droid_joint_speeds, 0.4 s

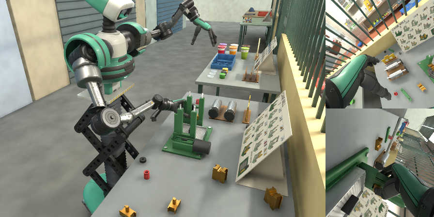R joints 39 30 -81 111 -18 -41 -16, 436 79 86, 92 2 -39, -8 99 -12, 24, tips 14 27 125, 21 66 125, 4 64 125, -12 61 121, -27 64 109. L joints 86 77 -48 122 80 -95 45, 422 299 426, 0 -1 -100, -100 -8 1, 96, tips 15 12 123, 21 -106 124, 4 -106 125, -13 -107 122, -28 -104 102. Torso joints 317. Base. Camera 708 -1060 706, -32 84 -44, 93 36 -1

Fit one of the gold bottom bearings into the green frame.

[-0.01, 0.01, 0.01, 0.03, -0.03, 0.00, 0.01, 0.91, 0.002, -0.005, 0.000, 0.000, 0.000, 0.000, 0.000, 0.000, 0.000, 0.000, 0.000, 0.000, 0.000, 0.000, 0.000, 0.00, 0.00, 0.00, 0.01, 0.00, 0.00, 0.00, 0.00, 0.000, 0.000, 0.000, 0.000, 0.000, 0.000, 0.000, 0.000, 0.000, 0.000, 0.000, 0.000, 0.000, 0.000, 0.000, 0.000, 0.000, 0.000, 0.000]
